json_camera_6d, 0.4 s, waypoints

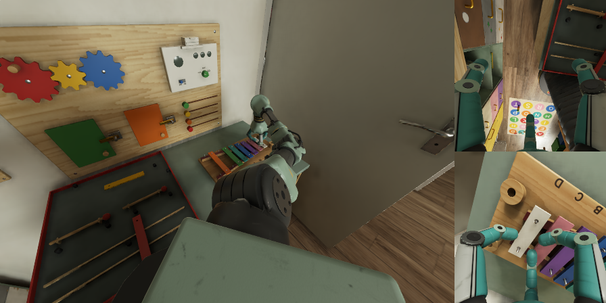R 179 -56 877, 11 71 70, -82 46 -35, 33, tips 0 -31 136, 18 12 130, -16 12 130. L -566 258 160, 0 75 66, 27 -64 72, 142, tips 0 82 147, 71 -41 147, -71 -41 147. Base. Head -75 41. Camera 591, 0 -75 -66
{"right": {"position": [0.179, -0.056, 0.877], "rotation": [0.570, 0.534, -0.624, -0.815, 0.465, -0.346], "gripper": 0.033, "thumb": [0.000, -0.031, 0.136], "index": [0.018, 0.012, 0.130], "middle": [-0.016, 0.012, 0.130]}, "left": {"position": [-0.566, 0.258, 0.160], "rotation": [-0.964, -0.177, 0.198, 0.266, -0.638, 0.722], "gripper": 0.142, "thumb": [0.000, 0.082, 0.147], "index": [0.071, -0.041, 0.147], "middle": [-0.071, -0.041, 0.147]}, "base": [0.000, 0.000, 0.000], "head": [-1.301, 0.723]}

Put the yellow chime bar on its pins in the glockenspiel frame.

{"right": {"position": [0.177, -0.071, 0.862], "rotation": [0.570, 0.534, -0.625, -0.815, 0.464, -0.346], "gripper": 0.047, "thumb": [0.000, -0.032, 0.133], "index": [0.027, 0.016, 0.133], "middle": [-0.027, 0.016, 0.133]}, "left": {"position": [-0.566, 0.258, 0.160], "rotation": [-0.964, -0.176, 0.199, 0.266, -0.638, 0.723], "gripper": 0.142, "thumb": [0.000, 0.082, 0.147], "index": [0.071, -0.041, 0.147], "middle": [-0.071, -0.041, 0.147]}, "base": [0.000, 0.000, 0.000], "head": [-1.299, 0.724]}
